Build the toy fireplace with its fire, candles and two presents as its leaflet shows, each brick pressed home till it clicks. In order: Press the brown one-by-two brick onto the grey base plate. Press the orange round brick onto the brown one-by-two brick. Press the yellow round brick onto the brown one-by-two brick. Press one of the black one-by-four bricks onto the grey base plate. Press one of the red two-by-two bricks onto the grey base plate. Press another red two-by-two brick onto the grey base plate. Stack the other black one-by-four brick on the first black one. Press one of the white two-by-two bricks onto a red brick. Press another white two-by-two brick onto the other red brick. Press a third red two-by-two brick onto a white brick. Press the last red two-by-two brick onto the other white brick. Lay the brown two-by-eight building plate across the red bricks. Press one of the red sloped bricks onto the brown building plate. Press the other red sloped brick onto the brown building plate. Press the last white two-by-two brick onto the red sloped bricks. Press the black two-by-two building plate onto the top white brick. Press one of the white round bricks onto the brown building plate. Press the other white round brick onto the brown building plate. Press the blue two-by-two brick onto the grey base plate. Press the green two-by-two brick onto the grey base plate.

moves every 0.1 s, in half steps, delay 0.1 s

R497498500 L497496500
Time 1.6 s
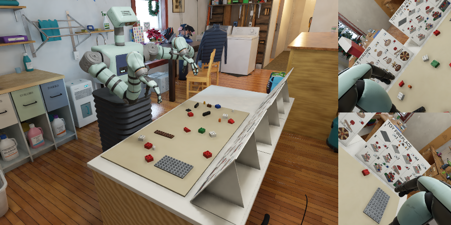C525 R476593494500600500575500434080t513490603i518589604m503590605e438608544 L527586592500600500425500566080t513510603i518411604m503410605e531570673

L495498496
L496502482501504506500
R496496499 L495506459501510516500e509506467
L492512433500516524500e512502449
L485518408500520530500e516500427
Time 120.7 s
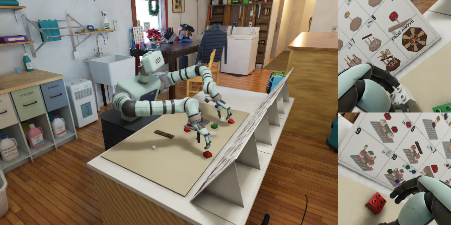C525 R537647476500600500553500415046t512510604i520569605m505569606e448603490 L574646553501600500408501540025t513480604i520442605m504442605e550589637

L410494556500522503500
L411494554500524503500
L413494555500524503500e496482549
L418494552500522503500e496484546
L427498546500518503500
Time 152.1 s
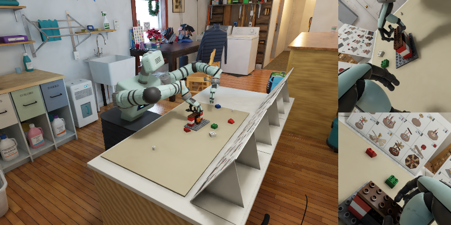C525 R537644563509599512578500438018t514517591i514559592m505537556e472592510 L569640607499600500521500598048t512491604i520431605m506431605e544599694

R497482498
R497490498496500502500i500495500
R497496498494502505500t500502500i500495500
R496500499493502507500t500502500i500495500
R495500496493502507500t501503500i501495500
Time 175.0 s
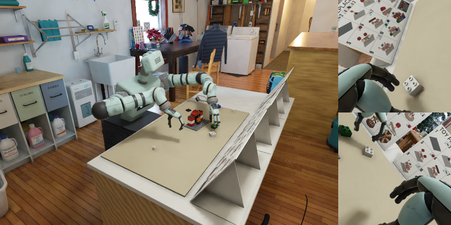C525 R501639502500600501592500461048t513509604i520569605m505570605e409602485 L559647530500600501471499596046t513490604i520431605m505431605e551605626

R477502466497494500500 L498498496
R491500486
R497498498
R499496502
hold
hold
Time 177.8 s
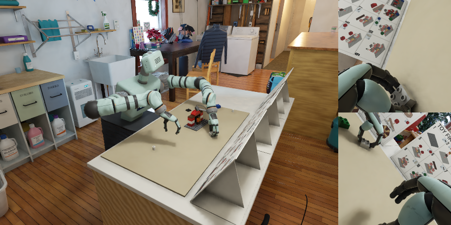C525 R498640498500600500593500463048t513509604i520569605m505570605e405601486 L557658522500600500472500596026t513481604i520442605m505442605e548611619

L498450506i498517495m499516494
L492428514
L486418527500498500500
L475424548500484500500
L465438569500470500500
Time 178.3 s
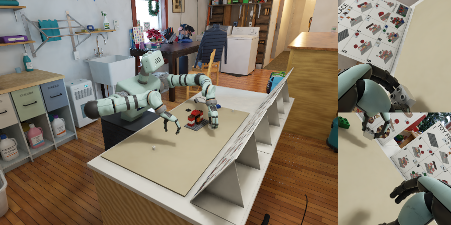C525 R498640498500600500593500463048t513509604i520569605m505570605e405601486 L555642526500600500469500595025t513480604i520442605m505442605e549600625

L458456581500464500500e503434561
L454468588502462501500
L453474589502460504500
R499498502 L453476589502462504500
L456478584503464502500
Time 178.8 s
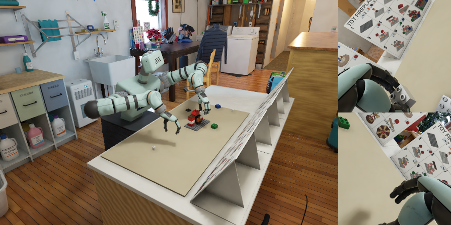C525 R498640498500600500593500463048t513509604i520569605m505570605e405601486 L543632548500600499439501579025t513480604i519442605m505442605e548583642

L462482573502468501500
L476500547502480501500
L489518522
L496516509
hold
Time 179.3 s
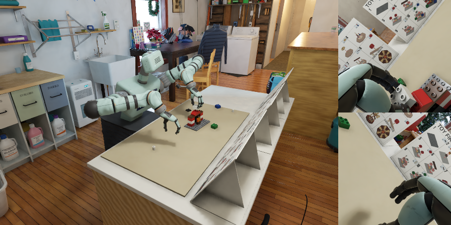C525 R498640498500600500593500463048t513509604i520569605m505570605e405602486 L537633561499600499425500566025t513480604i519442605m505442605e546578647

hold
hold
L498502503
L498506503
L500506503
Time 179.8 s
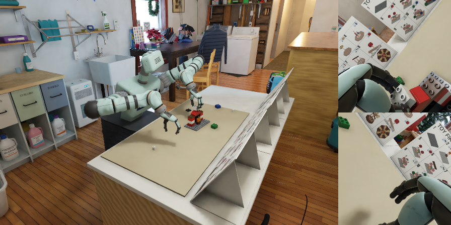C525 R498640498500600500593500463048t513509604i520569605m505570605e405601486 L536634562499600500425500566025t513480604i519442605m505442605e546578647

L500506503
L499506502
L498508503
L498514503
L498520503
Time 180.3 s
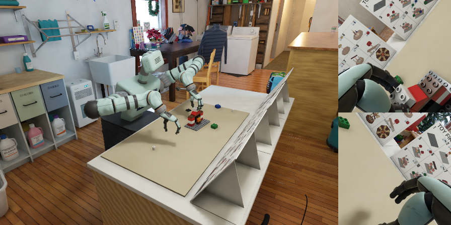C525 R498640498500600500593500463048t513509604i520569605m505570605e405601486 L536635562499600499425500566025t513480604i519442605m505442605e547579647

L498518503
hold
hold
Ri500501500m500499500
Rt500495501i498506501m500490496
Rt500488500i496513500m499475483
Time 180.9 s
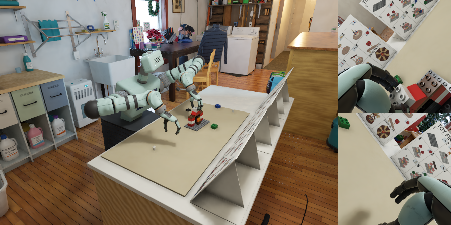C525 R498640498500600500593500463048t513509604i520570606m505569605e405602486 L536636562500600499425500566025t513480604i519442605m505442605e547579646

Rt500484499i495516499m500471468
Rt500486498i494513497m501479466
Ri496507498
Ri498502499
Rm500499495
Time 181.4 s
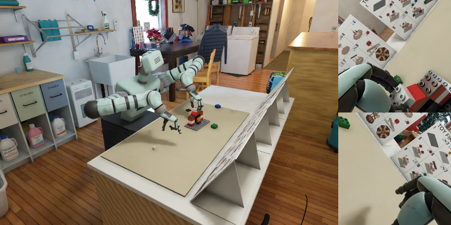C525 R498640498500600500593500463058t512491603i513588604m505537567e405602486 L536636562500600499425500566025t513480604i519442605m505442605e547579646

Rt500499500m500500496
hold
Rt500502500i500499500 Lt503470489i499516495m499515494
R508494516500496500500t500509500i500494502 L498508503t501485496i499508498m500508498
R520492537500490500500t500512495i500490497 L498500503t500501500i499500500m501500500
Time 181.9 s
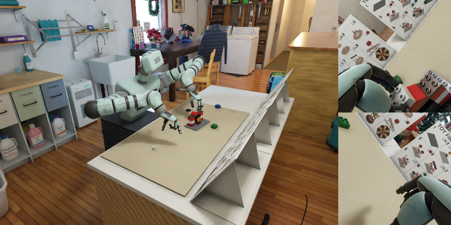C525 R498640498500600500593500464058t512491604i513587605m505536562e406602485 L536636562500600499425500566025t513480604i520442605m505442605e547579646

R531488560500484500500t500515489i500488491 L498496503499502502500i500499500m500499500
R540484581500478500500t500512488i500490488 Lt500501500i500499500m500499500
R541482594500474500500t500504493i500491489 Lt500501500i500498500m500498500
R539482600500472500500t500504496i500497494 Lt500503500i500497500m500497500
R538484601501472498500i500499499 L500482503t500507500i500492500m500493500
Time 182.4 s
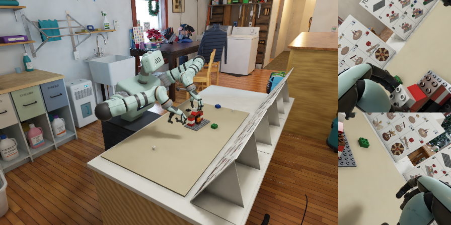C525 R508637518500600500598500482031t513508592i513569593m505536562e425603484 L536636562499600499425500566031t513483604i519439605m505439605e547579647

R536484603501472498500t500506499i500497500m500500499 L500458503t500505500i500494500
R531484604502472501500t500500499i500498499m500501500 L521462518i500498500m500497500
R525484605502472501500t500505499i500497499m500500499 L555484543t500500501
R524484606501472498500t500499500i500501500m500500501 L577506561501498498500t500499500
R523484608501472498500t500499500i500501500 L583518565
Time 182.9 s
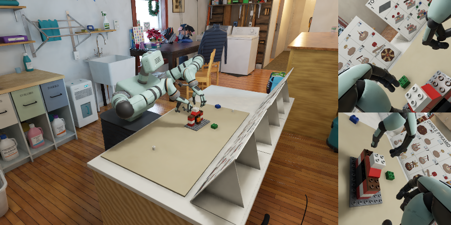C525 R518633546499600500600501509025t513514590i513566591m505537562e449602490 L545630568499600499425500566042t512488605i519434605m505434605e548581659

R517484606501472498500 L582520564t500495500i501505500m500505500
R512482605501472498500 L582520564t500495500
R508482605500472500500 L582520564t500499500i500501500m500501500
R507484606500472500500 L582520564t501490498i499504499m500504499
R507488606503472500500 L583520563t500499500i500501500m500501500e493524547
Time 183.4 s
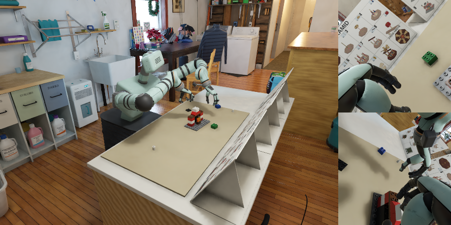C525 R522629576499600499593501536027t513512591i513567591m505537563e469598505 L568637586499600499425500566033t513484604i520438605m505437605e549591678

R508490605503472500500 L583520563t500493499i500505499m500504499e492520539
R507508599503474500500 L583520563501498498500t500503501i500500501m500500501e493520534
R506534591501478498500 L581522562i500499500
R503558567502486497500 L578518559
R499578539 L577518558i500499500
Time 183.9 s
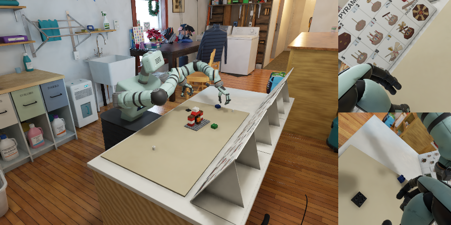C525 R525633604499600499582501557027t513512591i513567591m505537563e484603522 L593643603499600500424500566029t513481604i520440605m505439606e547596688

R498574516 L562514547
R498556503 L543508533
R496532499 L523502519
R496510499
hold
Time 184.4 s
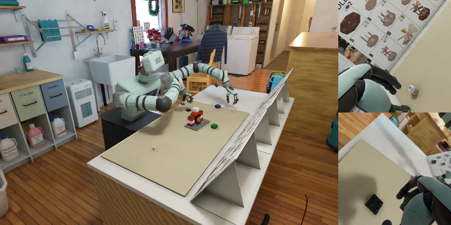C525 R525648607500600500582500557027t513512591i513567591m505537563e486612522 L606647613499600500424500566030t513482605i520439605m505439606e547599690

hold
hold
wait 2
R495498496 L495496496
R496498495
L495498496
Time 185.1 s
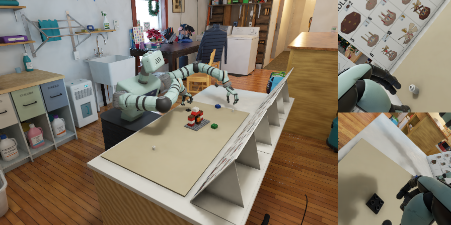C525 R525649607500600500582500557027t513512591i513567591m505537563e485612522 L606647613500600500424500565030t513482605i520439605m505439606e547599690

hold
hold
R502510511
R508524523
R509532529
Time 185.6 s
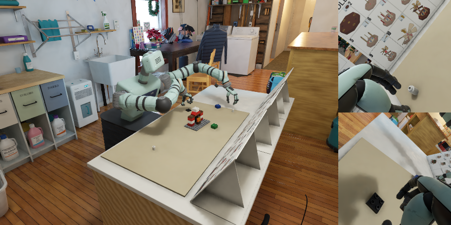C525 R526651608500600500582500557027t513512591i513567591m505537563e487614524 L605647612500600500424500565030t513482605i520439605m505439606e547599690

R507536527
R505536516
R503532507
R496528502
R496522499e497530500
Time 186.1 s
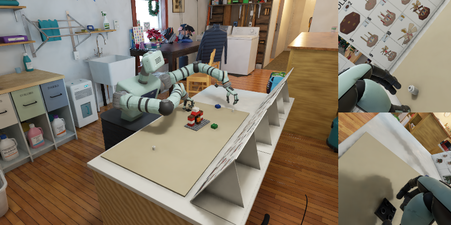C525 R528661613500600500582500557027t513512591i513567591m505537563e489621528 L605647612500600500424500565030t513482605i520439605m505439606e547599690

R497512500500500500500
hold
L497496500
hold
Rt500503500i500498500
Rt501505500i501495500
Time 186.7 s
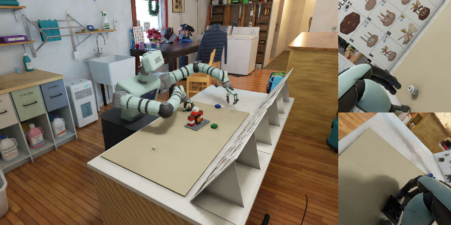C525 R528663613500600500582500557027t513512591i513567591m505537563e489623528 L605647612500600500424500565030t513482605i520439605m505439606e547598690

hold
Ri501495501
Ri500496501
Rt500501500i500496501
Rt499496500i500495500
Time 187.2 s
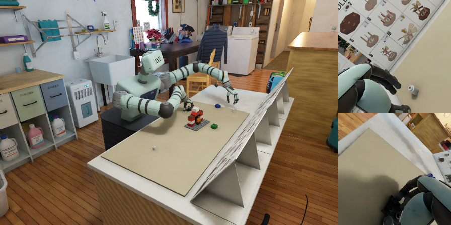C525 R528663613500600500582500557019t514517591i514560591m505537563e489623528 L605647613500600500424500565030t513482605i520439605m505439606e547598690

R497498498i501495500
Rt500497500i501495500
Ri500495500
Ri500499500
R497498500t500503500i500499500m500500499
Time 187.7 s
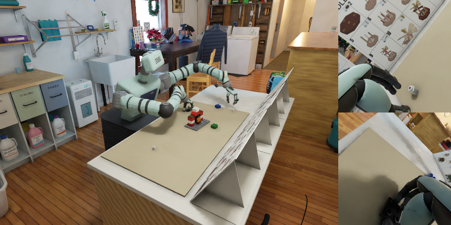C525 R528663613500600500582500557020t513513591i515555591m505537563e488623528 L605647612500600500424500565030t513482605i520439605m505439606e547598690

R497500500t500505499i500498499m500500497
hold
Rt500504499i500496499m500500497
Ri501496499m500500497
hold
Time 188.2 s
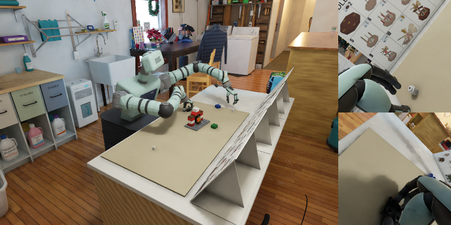C525 R528663613500600500582500557018t513516591i514556591m505537559e488623528 L605647612500600500424500565030t513482605i520439605m505439606e547598690

hold
R497494500t500502499m500500497
R497488500
R497482500
R498478499
R497476498
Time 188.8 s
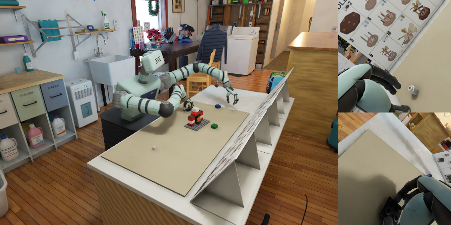C525 R528661613500600500582500557017t514516591i515556592m505537555e489621528 L606647612500600500424500565030t513482605i520439605m505439606e547598690

R496476499
R497484500
hold
hold
R498472499
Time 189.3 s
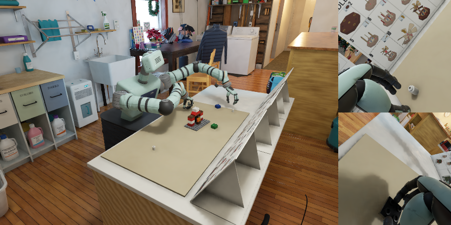C525 R528658613500600500582500557017t514516591i515556592m505537555e489619528 L605647612500600500424500565030t513482605i520439605m505439606e547598690

R498444496
R500426480
R504416461499498502500
R509430433499492504500
R513450411499488504500
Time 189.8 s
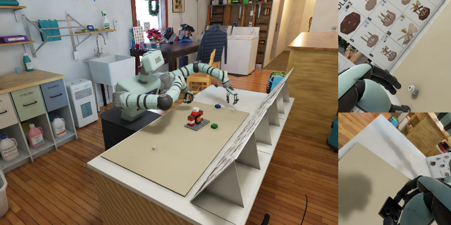C525 R530640604498600500580501559017t514516591i515556592m505537555e485608522 L605647613500600500424500565030t513482605i520439605m505439606e547598690

R517466399498486506500
R516474396497486508500e469520448
R516476396498486506500
R516476396498486506500
R516478400498486506500
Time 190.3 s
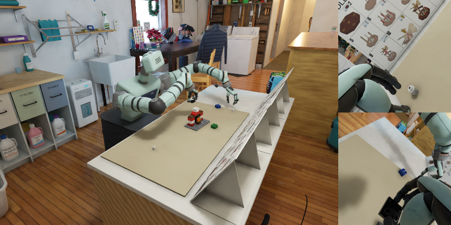C525 R534633579494600499572505569017t514516591i515556592m505537555e475610508 L606647612500600500424500565030t513482605i520439605m505439606e547599690

R513484413498488506500
R508502441498494503500
R503518472497498500500
R500514490
R497504498
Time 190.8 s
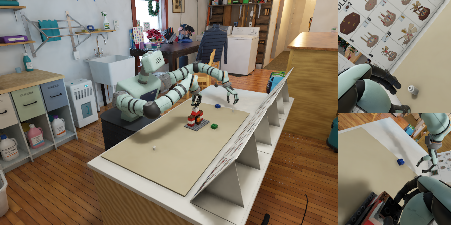C525 R537633562491600497567508574017t514516591i515556592m505537555e472613504 L605647612500600500424500565030t513482605i520439605m505439606e547599690

hold
hold
R497498500504500508500
R497500500507500515500
R497502500
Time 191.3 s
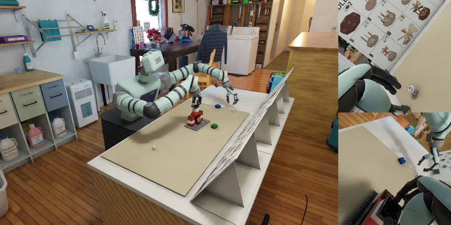C525 R536634562487599498567510574017t514516591i515556592m505537555e473612505 L605647612500600500424500565030t513482605i520439605m505439606e547599690

R497502500
R498502499502500501500
R498504499
hold
R497500500t499502499i501495498m500501499
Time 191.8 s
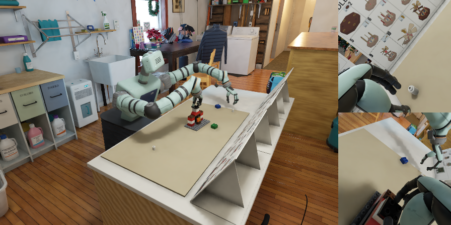C525 R537635562484599500566511574017t514516591i515556592m505537555e473613505 L605647612500600500424500565030t513482605i520439605m505439606e547599690

hold
hold
Rt499501499i500497499 L503510485
R497498500t500500499i499500500m500499501 L508524471501500498500
Rt500499500i500501500 L508532469
R498496499t500498500i500502500 L504534474t500497500i500503500m500504500
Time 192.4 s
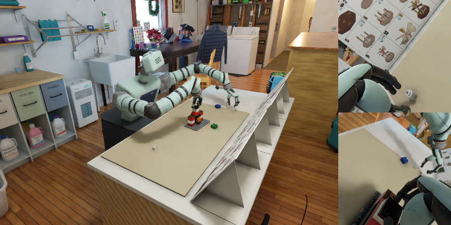C525 R537635562484599500566511574018t514516590i515556592m505537555e473613505 L607652608500600500424500566030t513482605i520439605m505439606e549600685

R497490500t500497500i500503500 L503530485t500495500i500505500m500506500
R497484500t500503500i500497500m500500508 L499524494t500495500i500505500m500506500
R496480499t500505500i500495500 L496512499t500495500i500505500m500506499
R496482499 Lt500496500i500505500m500506499
R496488499499500494500t501505500i500495500 Lt500496500i500505500m500506500
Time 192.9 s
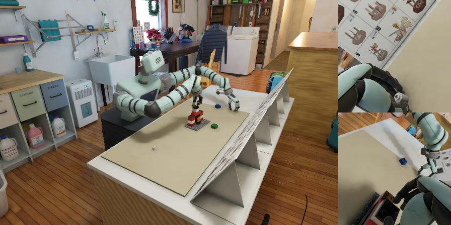C525 R537632562484599500566511574014t513518591i515554592m505536562e473611505 L608658606500600500424500565016t513476605i520446605m505448605e551602684

R497496498500498490500t501504500i501495500 Lt499496500i500505500m500505500
R497498498501498488500t501504500i501495500 Lt499495500i500506500m500505500
R497498498500498490500t501504500i501495500 Lt499500500i500506500m500500499
R497500498500496490500t500504500i500495500 Lt500498499i500503499m500502499
R498500499501496488500t500504500i500495500 L497498500t501490497i499503498m500505498
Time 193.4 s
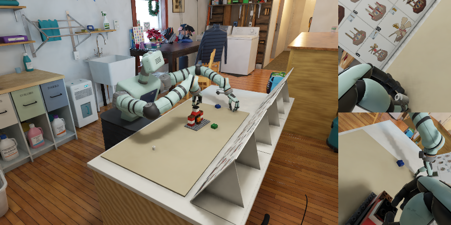C525 R537632562493600500565505576004t515524591i516547592m505537563e471614503 L608658606500600500424500565011t512475605i520452606m506451605e551602683

R498498499501498491500t500504500i500496500 Lt502484495i499504498m499507497
R497500498501498491500t500504500 Lt502484495i499505498m499507497
R496504499t500505499i500498499 Li499506498
R496508499t500505499
R497514500t500505500
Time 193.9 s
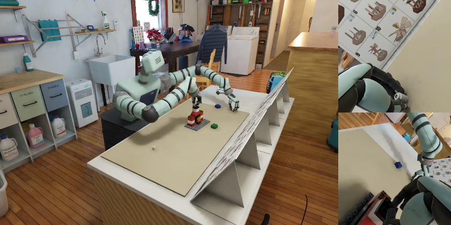C525 R537633562500600500564500577000t514531590i516542591m505537563e470616502 L608658606500600500424500565008t513472604i521452605m505452605e551603684

R497522500 Lt501487496
R497522500t500503501
R500522500
hold
hold
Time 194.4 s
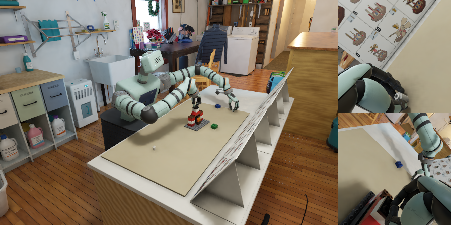C525 R537634562500600501565499576000t514534588i516543591m505537563e470618502 L607658606500600500424500565008t513472604i521452605m505452605e551603683

R502508501
R500490500
R499464502t500502502
R499442502t500499500i500499500 Lt501485495i498507497m500508497
R496456502t501504497i501495497m500500499 Lt501483494i498508497m500508496
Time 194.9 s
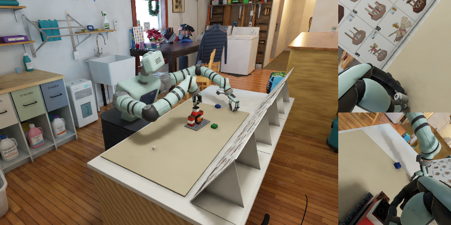C525 R537628562499600500564500577000t514534591i516543592m505537563e471613503 L608658606500600500424500565008t513472604i520452605m505452605e551603683

Rt502508495i502491494m500500497 Lt501485495m500508497
Rt502510494i502490493 Lt501487496i498506498m500507497
Rm500500497
Ri502492495m500500498 Lm499507497
Rt502507500i500496501m500499502
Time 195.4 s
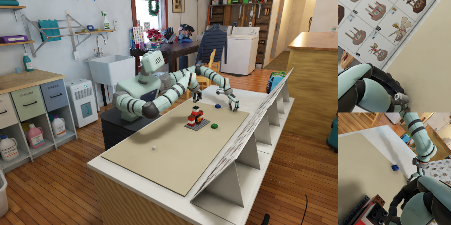C525 R537626562499600500564500577000t514534590i516542591m505537559e471612503 L608658606500600500424500565008t513473605i520452605m506452606e551603684

Rt501493511i499511512m499499516
Rt499472515i500532515m498520539
Rt497459510i501540509m498547541
Rt499467503i503529501m499546527
Rt500480499i505515498m502530508
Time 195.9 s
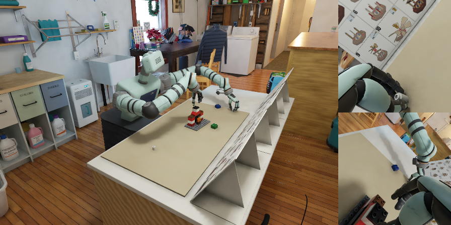C525 R537626562499600500564500577065t513499605i516581606m503573605e471612503 L608658606500600500424500565008t513473605i520451605m505452606e551603684

Rt500491499i504508498m502515500
Rt499495499i502505499m502509500
hold
R497492498m500503500 L497492498
R495472496 L492472497e503490492
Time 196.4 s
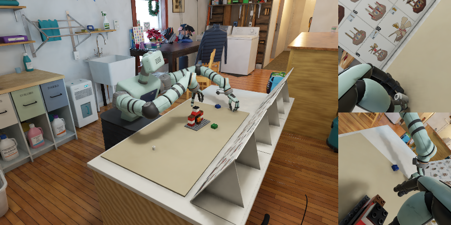C525 R537626562499600500564500577080t513490603i520589605m506589606e471611503 L608658606500600500424500565008t513473605i520451605m505452606e551602683

R488458486500502500500t500503501i500495501m500497500 L481454491e496482492
R468476459498510499500t500509501i500490501m500491500 L450454474e497478490
R451504432500518500500t500511501i500487501m500489500 L423462456
R443518414500522500500t500512500i500489500m500489500 L412468448t500485495i499507497
R443522412500522500500t500511500i500490500m500489500 L408470446500498500500t500484494i499508497m500508496
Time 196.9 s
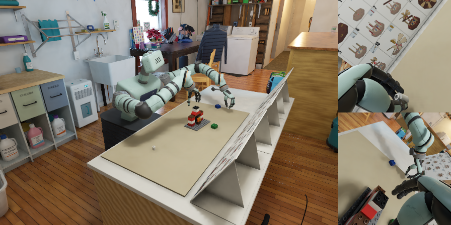C525 R528623548500600500573500568063t513501605i520575606m505578606e458610494 L593648597501600500424501565008t513472605i520452605m505452606e549597683

R442524416500522500500t500511500i500490500m500488500 L408470450t500482494i499509497m500509496
R441524418500522500500t500513500i500490500m500488500 L408470450t501481493i498509497m499509495
R442526416500522503500t500502500i500500499m500499500 L409470449
R441526415500522503500t500507499i500497499m500497499 L409470449501500498500m499510495
R438526418499522502500t500501500i500496500m500496500 L409472449e502466440
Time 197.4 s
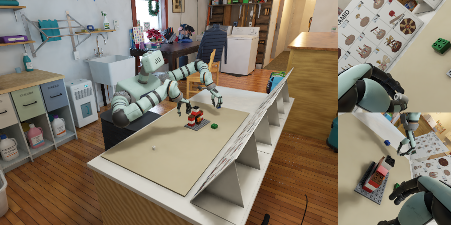C525 R512631525500600501586499551040t513513605i520566605m505567605e431613483 L568640583502600500423501564007t512472604i520452605m505452605e550590673

R436526421499522502500t500504500e404506492 L410472450e496462438
R435524423499522502500t500501500i501500500m500499500 L415472453
R434524425499522502500t501510499i500497500m500496499 L425480460
R430524429500522500500t500502500i500499500m500498500 L453500476
R425524433500522500500t500505499i499496499m500496499 L477518491
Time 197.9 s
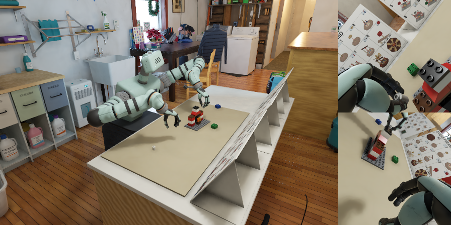C525 R494639503501600501595499532027t513521604i520560605m505561605e401608485 L548636571502600501423501564007t512472604i520452605m505452605e549582659

R424524435499522502500t500497500i500501500m500500501 L493514500
R423524439499522502500i500501500m500501500
R426520446499522502500e450416562
R430516454499518502500
R444512464499514502500
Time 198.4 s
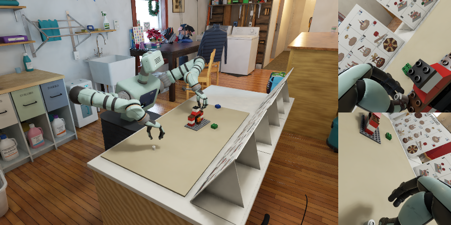C525 R474646487500600500599500512030t513518604i520561605m505561605e382585502 L547638571502600500424501564007t512472604i520452605m505452605e549582658

R460508476499510502500
R480504490
hold
hold
R498496503500500500500
